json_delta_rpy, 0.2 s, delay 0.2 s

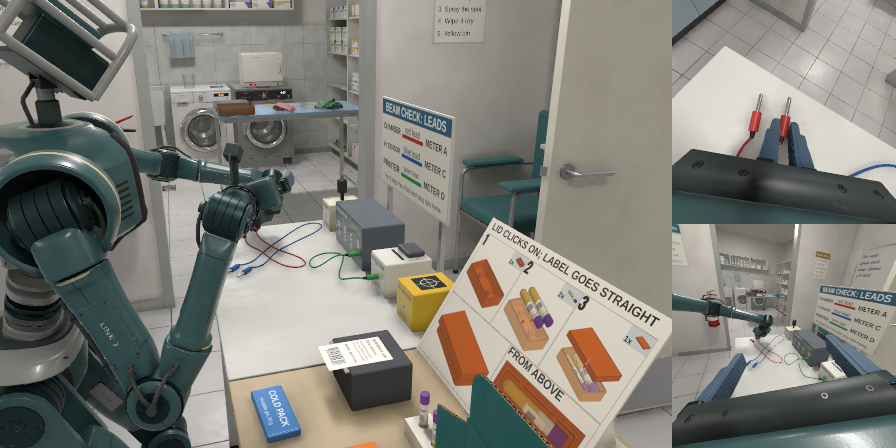R 370 -91 337, 38 92 -7, 89 -34 31, 110. L 450 560 31, -19 57 -80, 95 32 0, 12. Base. Camera 221 -1064 611, 27 90 -33, 96 -29 -1

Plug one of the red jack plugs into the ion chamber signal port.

{"left": {"position": {"x": 14.4, "y": -2.1, "z": 9.8}, "rotation": {"roll": 0.0, "pitch": 0.0, "yaw": -13.2}, "grip": 0.00}}
